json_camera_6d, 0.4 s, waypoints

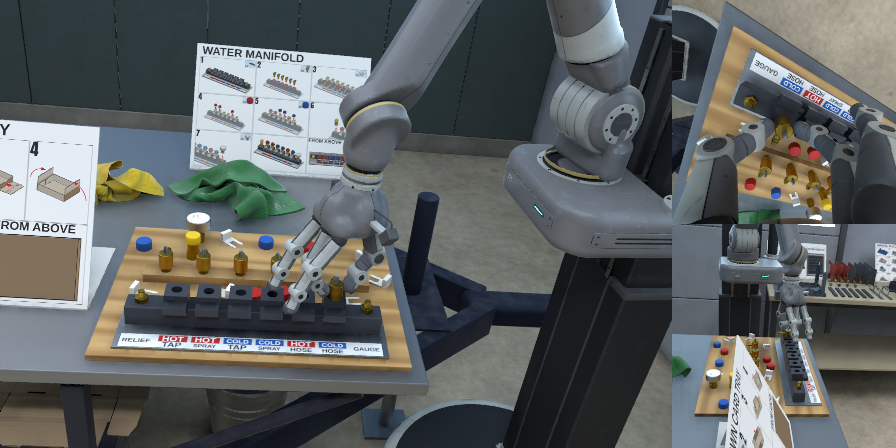R 2 94 1053, -19 87 46, -86 8 -51, 25, tips 0 -25 176, 30 95 176, 0 23 177, -30 95 176. Camera 707, 10 -86 -49
{"arm": {"position": [0.002, 0.094, 1.053], "rotation": [0.477, 0.490, -0.730, -0.858, 0.079, -0.508], "gripper": 0.025, "thumb": [0.000, -0.025, 0.176], "index": [0.030, 0.095, 0.176], "middle": [0.000, 0.023, 0.177], "ring": [-0.030, 0.095, 0.176]}}

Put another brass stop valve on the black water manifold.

{"arm": {"position": [0.002, 0.081, 1.047], "rotation": [0.477, 0.490, -0.730, -0.858, 0.079, -0.508], "gripper": 0.029, "thumb": [0.000, -0.028, 0.176], "index": [0.030, 0.115, 0.165], "middle": [0.000, 0.024, 0.177], "ring": [-0.030, 0.115, 0.165]}}
